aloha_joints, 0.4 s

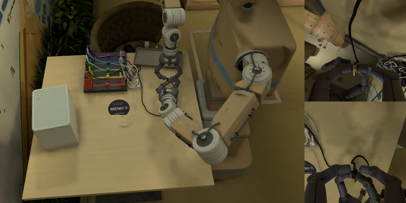R joints 103 -6 -95 98 -70 4 19, 313 55 89, 2 24 -97, -100 7 -1, 16, tips 0 -17 130, 0 16 131. L joints 77 54 -109 115 -8 24 -3, 313 67 92, -7 -94 -33, 86 11 -50, 2, tips 0 9 129, 0 -9 131. Torso joints 397. Base. Camera 429 899 1124, -3 -57 -82, -100 4 1
[1.349, 0.936, -1.898, 2.005, -0.143, 0.411, -0.053, 0.02, 0.000, 0.009, 0.129, 0.000, -0.009, 0.131, 1.799, -0.110, -1.653, 1.705, -1.215, 0.068, 0.337, 0.13, 0.000, -0.017, 0.130, 0.000, 0.016, 0.131, 0.397, 0.000, 0.000, 0.000]

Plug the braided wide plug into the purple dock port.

[1.353, 0.937, -1.896, 2.008, -0.145, 0.411, -0.050, 0.00, 0.000, -0.010, 0.112, 0.000, 0.024, 0.099, 1.858, -0.095, -1.650, 1.731, -1.201, 0.118, 0.363, 0.13, 0.000, -0.017, 0.130, 0.000, 0.016, 0.131, 0.395, 0.000, 0.000, 0.000]
